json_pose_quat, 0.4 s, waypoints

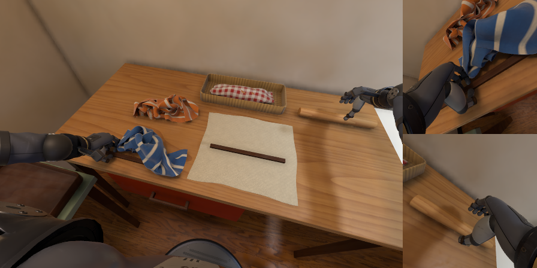R 760 -406 924, 16 1 -99, 99 1 16, 69, tips 15 5 125, 21 89 126, 4 89 125, -12 90 122, -27 91 108. L 370 431 839, 0 0 -100, -100 2 0, 4, tips 18 -33 106, 19 -59 108, 7 -44 65, -10 -41 58, -21 -40 53. Base. Head 15 52. Camera 122 19 1408, 60 16 -79, 26 -97 0
{"right": {"position": [0.760, -0.406, 0.924], "rotation": [0.054, 0.701, 0.708, 0.060], "gripper": 0.069, "thumb": [0.015, 0.005, 0.125], "index": [0.021, 0.089, 0.126], "middle": [0.004, 0.089, 0.125], "ring": [-0.012, 0.090, 0.122], "little": [-0.027, 0.091, 0.108]}, "left": {"position": [0.370, 0.431, 0.839], "rotation": [0.000, -0.702, 0.713, 0.000], "gripper": 0.004, "thumb": [0.018, -0.033, 0.106], "index": [0.019, -0.059, 0.108], "middle": [0.007, -0.044, 0.065], "ring": [-0.010, -0.041, 0.058], "little": [-0.021, -0.040, 0.053]}, "base": [0.000, 0.000, 0.000], "head": [0.261, 0.907]}

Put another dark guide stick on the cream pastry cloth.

{"right": {"gripper": 0.070, "thumb": [0.015, 0.004, 0.125], "little": [-0.027, 0.091, 0.109]}, "left": {"position": [0.370, 0.438, 0.842], "rotation": [0.000, -0.701, 0.713, 0.000], "gripper": 0.000, "thumb": [0.018, -0.038, 0.104], "index": [0.020, -0.051, 0.104], "middle": [0.007, -0.045, 0.063], "ring": [-0.010, -0.042, 0.056], "little": [-0.021, -0.040, 0.052]}}
